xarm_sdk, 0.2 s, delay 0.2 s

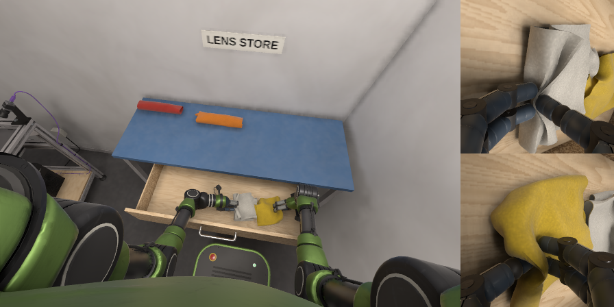R 400 -178 682, -13 57 -81, -18 79 58, 0, tips 0 -7 142, 12 9 145, -12 9 145. L 376 39 680, 13 -58 -80, 17 -78 60, 0, tips 0 7 142, 12 -8 145, -12 -8 145. Base. Camera 99 11 1670, 51 9 -86, 17 -99 0
right.set_servo_cartesian([400.4, -178.4, 682.0, 144.3, 0.1, -167.5])
right.set_gripper_position(0)
right.move_thumb(0.0, -7.4, 142.4)
right.move_index(11.5, 9.1, 145.3)
right.move_middle(-11.5, 9.4, 145.1)
left.set_servo_cartesian([376.4, 39.4, 680.2, 143.3, -0.1, 12.2])
left.set_gripper_position(0)
left.move_thumb(0.0, 7.0, 142.1)
left.move_index(11.5, -8.4, 144.9)
left.move_middle(-11.5, -8.4, 145.0)
base.move(0.0, 0.0, 0.0)

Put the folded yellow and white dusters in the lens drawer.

right.set_servo_cartesian([400.2, -177.8, 685.8, 147.0, 0.3, -167.5])
right.set_gripper_position(168)
right.move_thumb(0.0, -20.8, 145.6)
right.move_index(11.5, 19.6, 146.9)
right.move_middle(-11.5, 19.3, 146.7)
left.set_servo_cartesian([375.4, 41.0, 683.6, 145.7, -0.1, 12.2])
left.set_gripper_position(162)
left.move_thumb(0.0, 20.2, 145.8)
left.move_index(11.5, -19.2, 147.0)
left.move_middle(-11.5, -19.1, 147.2)
base.move(-0.1, -0.2, 0.0)
